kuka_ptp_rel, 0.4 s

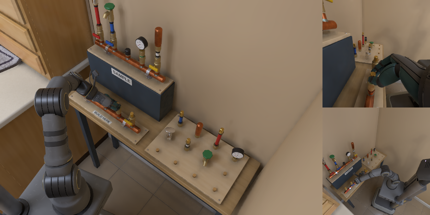R joints -29 31 -1 100 130 -79 4, 487 37 135, 52 -34 -78, -50 -87 5, 10, tips 13 27 104, 17 49 105, 4 49 105. Torso joints 568. Base. Camera -172 -410 1105, 58 21 -78, 38 -92 4

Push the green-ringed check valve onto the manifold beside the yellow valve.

PTP_REL {A1 0.03, A2 1.11, A3 0.02, A4 0.06, A5 -0.18, A6 0.75, A7 0.91}
GRIP(0.0)
